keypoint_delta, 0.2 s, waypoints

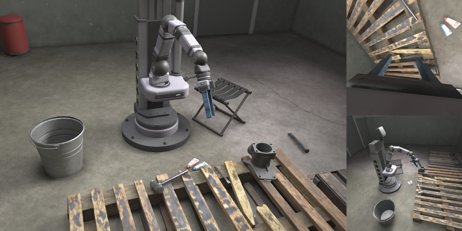R 211 765 1278, 23 86 -46, 28 39 87, 88. Camera 1221, 2 52 85, 100 -4 0

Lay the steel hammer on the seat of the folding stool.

R485530476499508511467506504
